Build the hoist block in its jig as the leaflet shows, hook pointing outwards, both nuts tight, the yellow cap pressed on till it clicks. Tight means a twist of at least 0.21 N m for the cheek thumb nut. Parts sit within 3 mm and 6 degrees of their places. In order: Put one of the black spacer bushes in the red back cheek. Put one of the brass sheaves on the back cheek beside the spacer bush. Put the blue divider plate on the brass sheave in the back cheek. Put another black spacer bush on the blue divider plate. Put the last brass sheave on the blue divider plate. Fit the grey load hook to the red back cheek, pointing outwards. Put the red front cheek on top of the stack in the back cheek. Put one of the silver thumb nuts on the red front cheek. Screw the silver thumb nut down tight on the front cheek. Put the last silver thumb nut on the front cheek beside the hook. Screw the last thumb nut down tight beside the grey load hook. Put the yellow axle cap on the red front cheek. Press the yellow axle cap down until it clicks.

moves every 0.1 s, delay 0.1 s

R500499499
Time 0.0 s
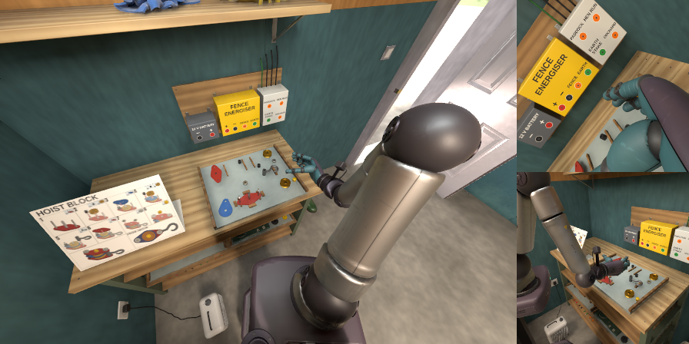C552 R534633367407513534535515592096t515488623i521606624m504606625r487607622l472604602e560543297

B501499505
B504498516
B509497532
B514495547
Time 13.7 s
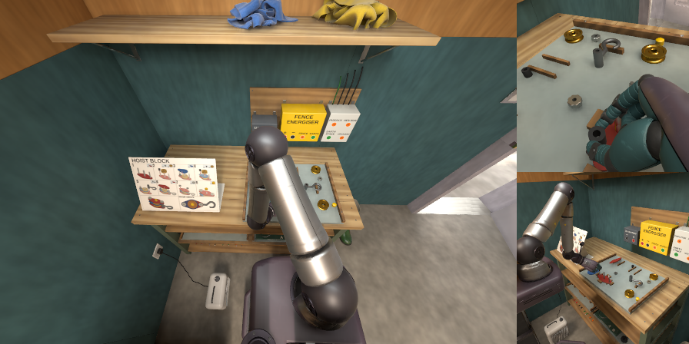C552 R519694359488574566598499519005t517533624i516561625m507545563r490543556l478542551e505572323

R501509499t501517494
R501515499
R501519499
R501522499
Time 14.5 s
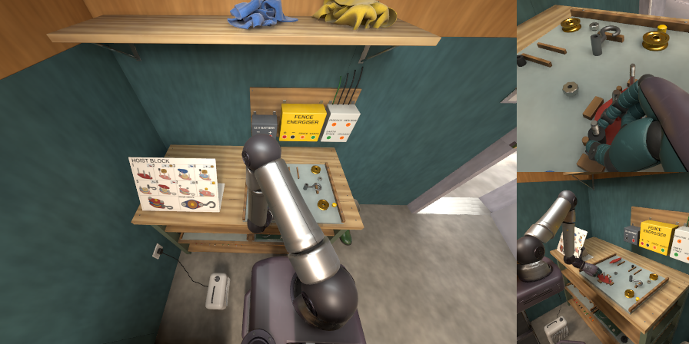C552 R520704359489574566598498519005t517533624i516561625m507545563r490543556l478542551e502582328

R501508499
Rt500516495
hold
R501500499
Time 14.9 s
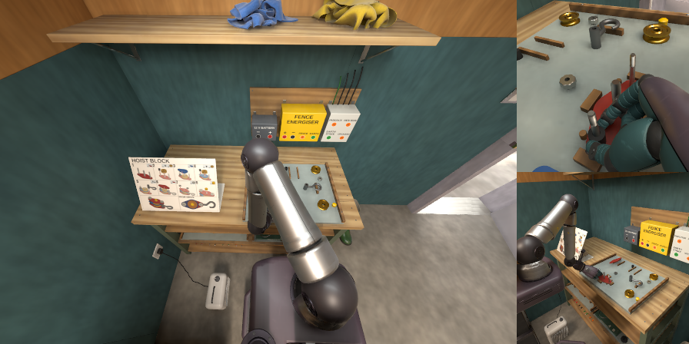C552 R520708359488574566598499519005t517533624i516561625m507545563r490543556l478542551e501586329

hold
hold
Rt500509497i501491497
R501498499t501500500i500499500
Rt500498500i500502500
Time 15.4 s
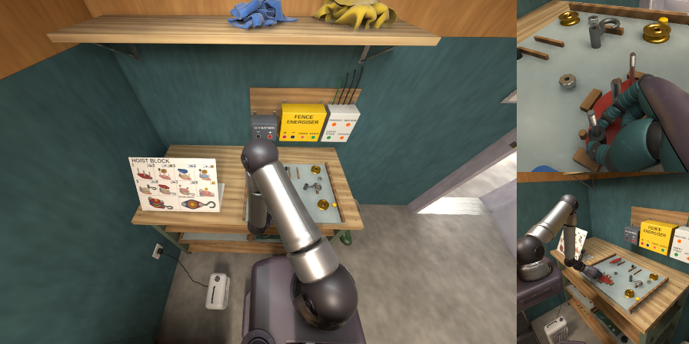C552 R520708359488574566598499519005t516533624i516561625m507545563r490543556l478542551e501586329

R500497499t500496500i500504500
R500495499t500493500i500507500m500500502r500499502l500499501
R501491499m500501504r500496503l500500503
R501483499t500497500m500499504r500499505l500499504
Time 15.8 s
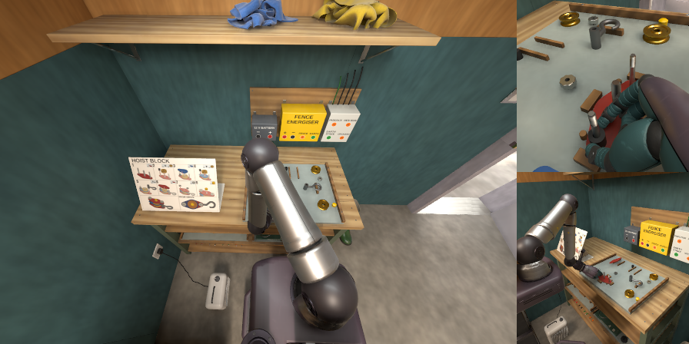C552 R519707359488574566598499519012t516528624i515565626m507545563r490543556l478542551e501585329

R501475499i499500500m500500506r500499504
R501469499t499500500r500501505l501498505
R501468499r500499505l501498503
R501473499m500500502l501499503
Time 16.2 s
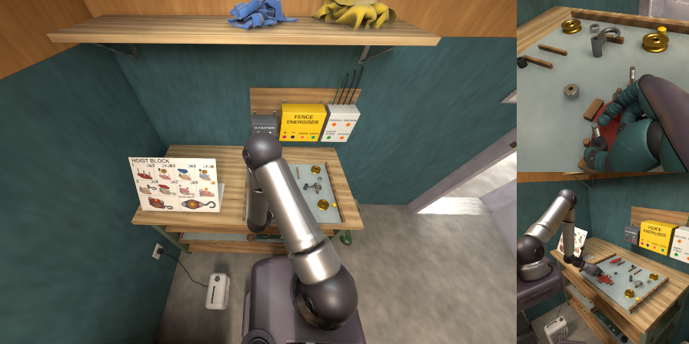C552 R519700358488574566598499519017t516525624i515569626m507545570r490541562l478540556e503578326

R501479499r500500502
R501487499m499500502r500500501l500500501
Rl500500501
Rm500500502
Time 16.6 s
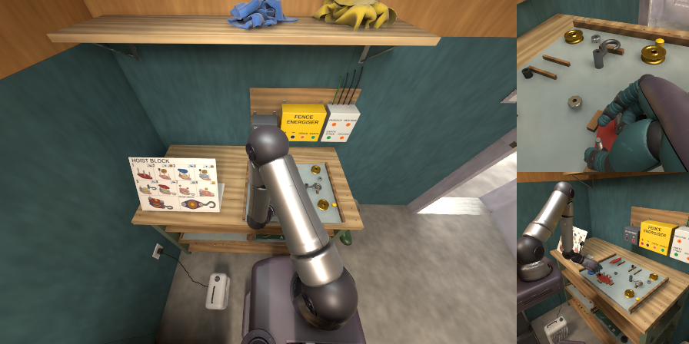C552 R519693359488574566598499519017t515525624i515568626m507545572r490540565l479539559e506570323

Rm500499501
Rm500499501
Rm500499501
R506498499500502500500t500490500i500511500
R516495499500504501500t500478500i500522500
R532493500501509501500
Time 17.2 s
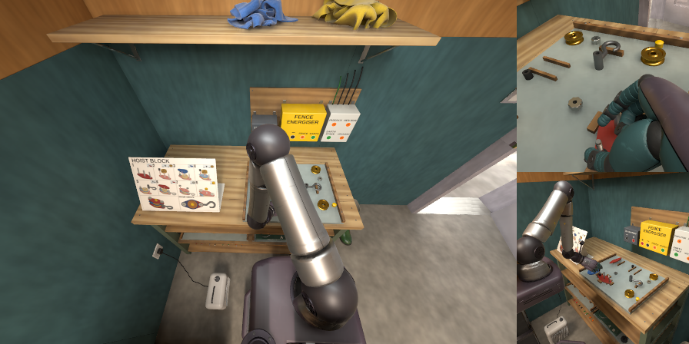C552 R520692358489574566598499518019t515523625i515570626m506543574r490540566l479539560e506570322

R549493500502513501500
R563495500502517500500
R570497499502519500500
R573499499502520500500
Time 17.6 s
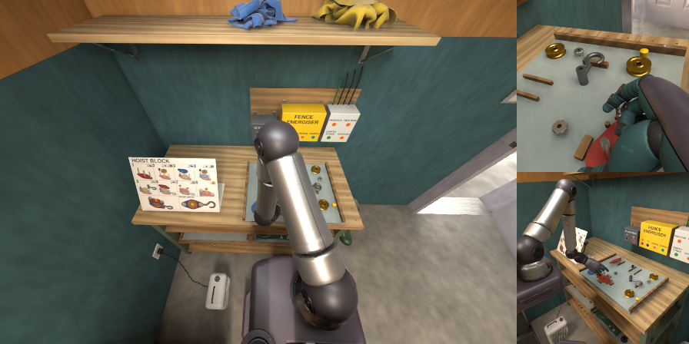C552 R533691359496573568600499506048t515504625i515590626m506543574r490540566l479539560e512568324

R574501499503520500500
R574504499503521500500
R574506500502521500500
R573509500502520500500
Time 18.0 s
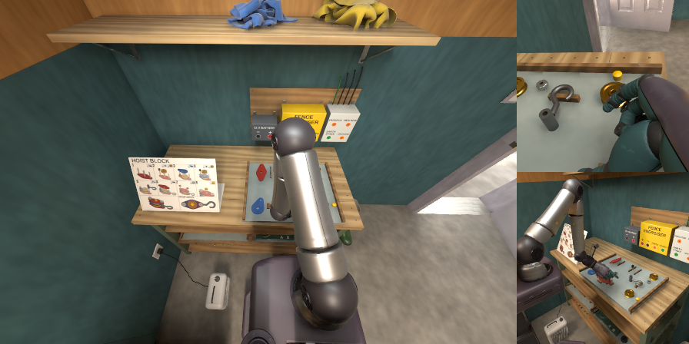C552 R557691359512571569599499484049t515503624i515590626m506543574r490540566l479539560e522569328

R571513500502520500500
R561518499502517500500
R544523499502512500500
R526522499501507500500
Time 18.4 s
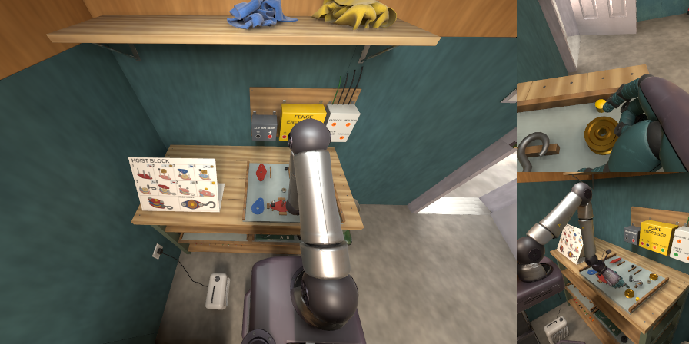C552 R580695360527570566593500463049t515503624i515590626m506543574r490540566l479539560e532574333

hold
R505506499
hold
hold
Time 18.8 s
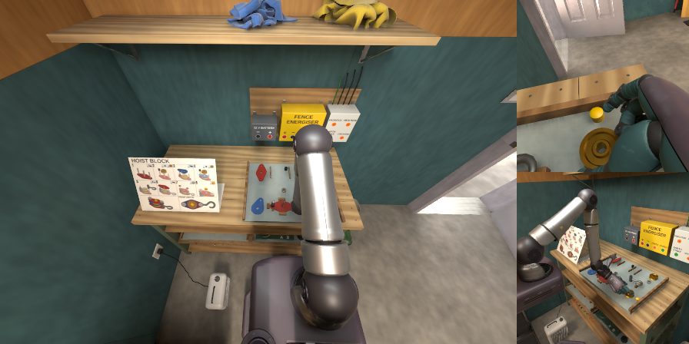C552 R587700359531569565590501457049t515503624i515590626m506543574r490540566l479539560e536580336

hold
R500504500
R500508501500500499500
R500513501
R500515500
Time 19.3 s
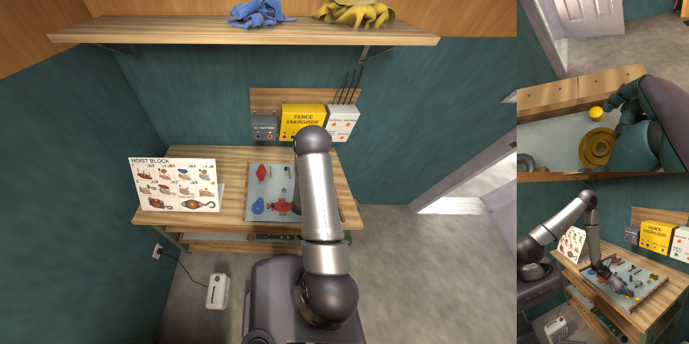C552 R587702360531569565590500457049t515503624i515590626m506543574r490540566l479539560e536581337

R500516499
R500515499
R500513499
R501509499
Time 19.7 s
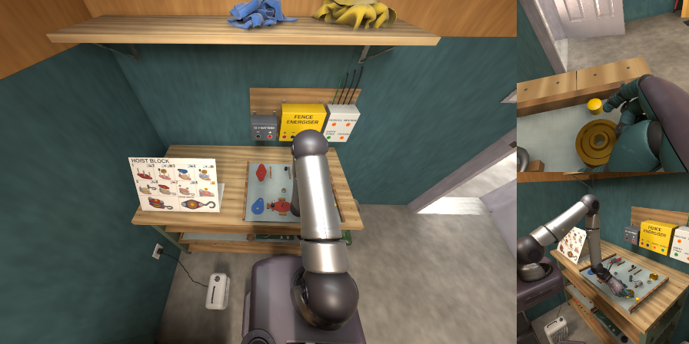C552 R587707360531569565590500457049t515503624i515590626m506543574r490540566l479539560e535586339

R501505499
hold
hold
hold
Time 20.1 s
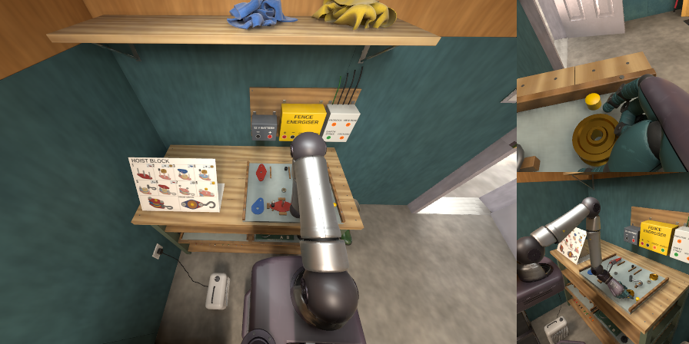C552 R587709360531569565590500457049t515503624i515590626m506543574r490540566l479539560e536589340

Rt500512500i500491500
hold
Rt500511500i500491500
Rt500498500i500499500
Rt501506499i501494499m500500499r500500499l500500499
Rt501515498i502485498m500500497r500500497l501500497
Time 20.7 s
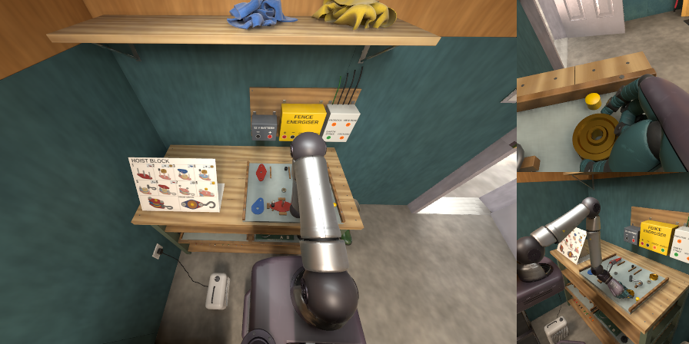C552 R587709360531569565590500457036t515512625i515582626m506543574r490540566l479539560e536589340

Rt501522497i502479497
Rm500500497r500500497l501501497
R500492499t501525496i502476496m500500497r500500497l501500497
R499479499i502476495m500500497l500500498e495480492
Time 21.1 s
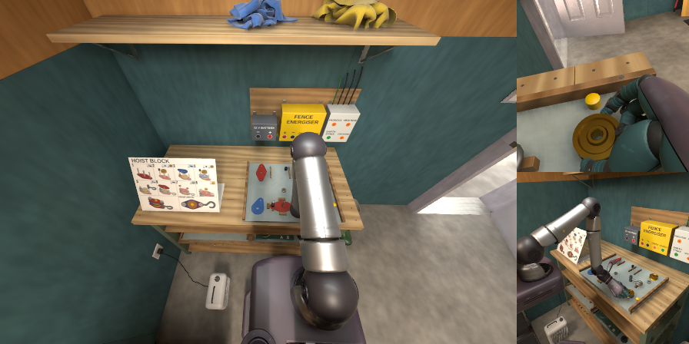C552 R587709360531569565590500457033t515514624i515580625m506543571r490540563l479539557e536589340

R488464499500504500500t503525495m500500497r500500497l500500498
R470453499500511500500m500500497l500500498
R449452499500519500500m500500497r500501497l500501498
R432459499500525500500
